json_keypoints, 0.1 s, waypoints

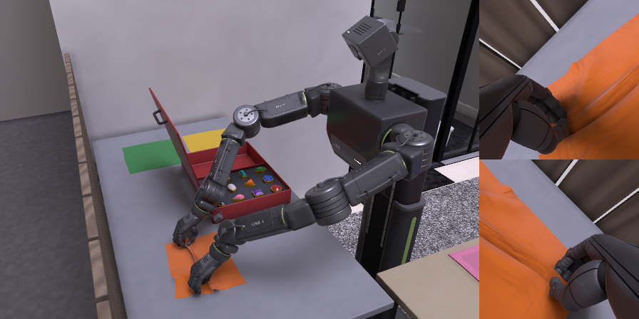R 661 -93 10, 1 0 -100, 100 0 1, 2, tips 15 40 98, 18 51 103, 3 58 103, -11 60 102, -24 62 92. L 667 91 10, 1 0 -100, -100 -1 -1, 3, tips 15 -39 98, 17 -53 103, 4 -57 103, -11 -59 102, -23 -60 92. Base. Camera 876 946 951, -31 -80 -51, -93 37 -2
{"right": {"points": [659.3, -93.5, 130.5, 649.6, -93.0, 10.4, 671.4, -93.0, 10.6], "thumb": [15.1, 40.4, 97.7], "index": [17.6, 51.5, 103.1], "middle": [3.5, 58.2, 103.5], "ring": [-10.6, 60.3, 102.4], "little": [-23.5, 61.8, 92.1]}, "left": {"points": [665.9, 91.5, 130.1, 655.5, 91.4, 10.0, 678.4, 91.5, 10.2], "thumb": [14.6, -39.3, 97.8], "index": [17.0, -53.0, 102.9], "middle": [3.6, -56.7, 103.0], "ring": [-10.7, -59.3, 102.4], "little": [-23.5, -60.4, 91.6]}, "base": [0.0, 0.0, 0.000]}

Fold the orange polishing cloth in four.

{"right": {"points": [657.8, -92.5, 130.9, 647.0, -92.7, 10.7, 672.9, -92.7, 11.2], "thumb": [13.8, 34.5, 101.6], "index": [17.5, 49.6, 103.6], "middle": [3.5, 55.2, 104.5], "ring": [-10.6, 51.3, 102.4], "little": [-23.5, 54.8, 92.2]}, "left": {"points": [664.9, 90.4, 130.0, 635.4, 90.7, 9.5, 697.8, 91.0, 10.4], "thumb": [12.9, -12.7, 104.8], "index": [18.4, -69.2, 105.6], "middle": [3.6, -66.2, 105.6], "ring": [-10.7, -63.8, 102.3], "little": [-23.4, -65.3, 91.6]}, "base": [0.9, 1.0, 0.001]}
